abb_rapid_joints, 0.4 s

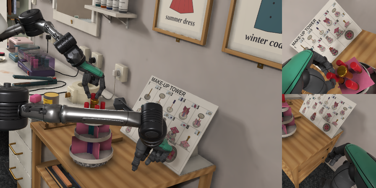R joints 129 68 -120 50 -39 82 129, 542 -506 952, -17 24 -95, 82 57 0, 38, tips 15 21 124, 23 74 125, 6 73 125, -10 40 66, -21 39 60. L joints 129 13 -98 98 76 -81 86, 521 -74 994, 4 2 -100, -100 1 -4, 10, tips 15 -33 124, 24 -58 125, 6 -58 125, -10 -42 56, -22 -42 51. Torso joints 168. Base. Camera 171 -1254 1432, 40 86 -32, 92 -38 11
T_ROB_R: MoveAbsJ [128.6,68.0,-120.5,50.0,-39.5,82.2,128.5], vmax, fine, tool0;
T_ROB_R: g_MoveTo 37.8;
T_ROB_R: Set_thumb [14.8,20.7,124.5];
T_ROB_R: Set_index [23.5,73.7,125.2];
T_ROB_R: Set_middle [6.1,73.4,125.2];
T_ROB_R: Set_ring [-9.8,40.2,65.6];
T_ROB_R: Set_little [-21.4,39.2,59.5];
T_ROB_L: MoveAbsJ [128.9,13.3,-98.2,98.1,75.7,-81.4,86.0], vmax, fine, tool0;
T_ROB_L: g_MoveTo 10.2;
T_ROB_L: Set_thumb [14.6,-32.8,123.7];
T_ROB_L: Set_index [23.8,-58.1,125.1];
T_ROB_L: Set_middle [6.2,-58.1,125.2];
T_ROB_L: Set_ring [-10.5,-42.1,56.2];
T_ROB_L: Set_little [-21.9,-41.8,50.8];
Set_torso [168.3];
Set_base [0.0,0.0,0.0];

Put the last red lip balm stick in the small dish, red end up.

T_ROB_R: g_MoveTo 38.2;
T_ROB_R: Set_thumb [14.8,20.4,124.5];
T_ROB_R: Set_index [23.4,73.5,125.2];
T_ROB_R: Set_middle [6.1,73.3,125.2];
T_ROB_R: Set_ring [-9.8,40.2,65.7];
T_ROB_R: Set_little [-21.2,39.5,59.6];
T_ROB_L: MoveAbsJ [128.4,13.3,-98.5,98.5,75.1,-81.1,86.5], vmax, fine, tool0;
T_ROB_L: g_MoveTo 0.0;
T_ROB_L: Set_thumb [15.1,-42.7,120.7];
T_ROB_L: Set_index [22.7,-52.7,123.7];
T_ROB_L: Set_middle [5.8,-53.8,123.4];
T_ROB_L: Set_ring [-10.7,-42.3,56.0];
T_ROB_L: Set_little [-21.5,-41.8,50.8];
Set_base [0.0,0.1,0.0];
